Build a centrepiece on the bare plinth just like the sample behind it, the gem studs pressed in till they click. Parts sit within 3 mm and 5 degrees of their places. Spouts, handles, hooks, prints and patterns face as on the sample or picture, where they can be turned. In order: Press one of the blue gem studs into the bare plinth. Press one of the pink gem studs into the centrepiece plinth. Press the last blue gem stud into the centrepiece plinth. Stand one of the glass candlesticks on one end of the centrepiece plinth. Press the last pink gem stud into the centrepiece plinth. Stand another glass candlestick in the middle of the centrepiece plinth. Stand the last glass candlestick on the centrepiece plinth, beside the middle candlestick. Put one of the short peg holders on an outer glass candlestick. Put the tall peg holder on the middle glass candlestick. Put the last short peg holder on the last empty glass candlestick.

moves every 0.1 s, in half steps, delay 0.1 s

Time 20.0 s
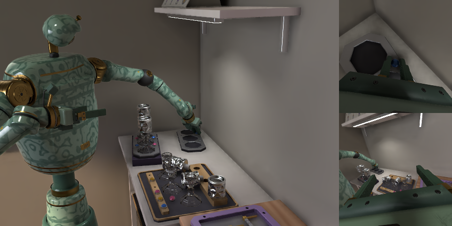C517 R439582525575509566566489426110e338617497 L538689754537583542575499434033e464596720

hold
hold
hold
L500480500
L498458495
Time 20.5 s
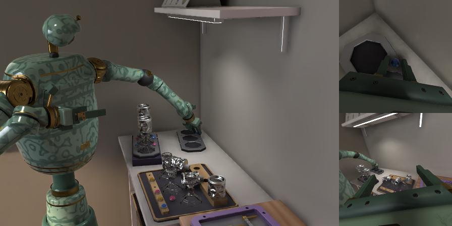C517 R439582525575509566566489426110e338617497 L538688754537583542575500434033e464595721

L492436476500506500500
L486430450499512502500
L478442424499518502500
L471464403499522502500
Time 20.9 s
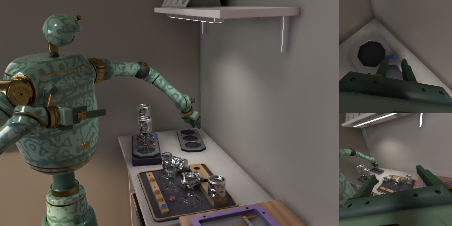C517 R438582525575509566566489426110e338617497 L535676744540583539570500429033e457585730

L468478391500524500500
L469480389500524500500
L469480389499526502500
L466482391499526502500
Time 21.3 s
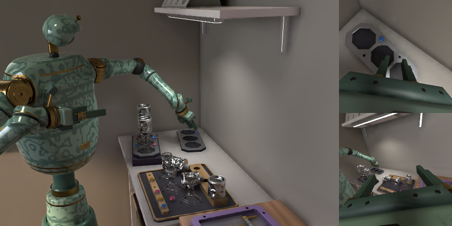C517 R439582525575509566566489426110e338617497 L529671722546583532557500418033e453582734

L465482388497524501500
L465482388499524502500
L466482391499526502500
L466482391499526502500e522500485
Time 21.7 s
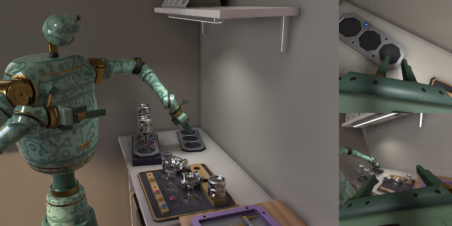C517 R439582525575509566566489426110e338617497 L522667699551583523541500409033e454582733

L466480391499524502500
L469478389499524502500
L466482391499526502500
L466480391499526502503
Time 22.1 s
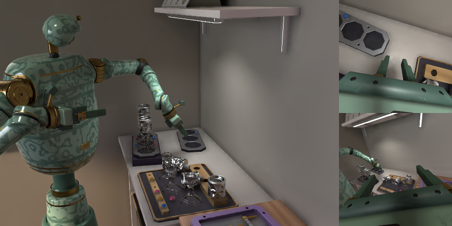C517 R439582525575509566566489426110e338617497 L515663676553584514524501403033e460583728

L466480391499524502500
L466480391500524500500
L466480391498524499500e547504445
L465480390497526501500
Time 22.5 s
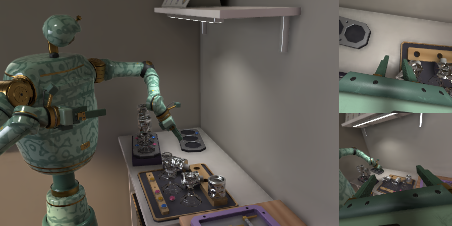C517 R439582525575509566566489426110e338617497 L508658654555584504507501400036e469585718

L464480392499526502500
L464480392499524502500
L466480391500524500500
L466480391500524500500
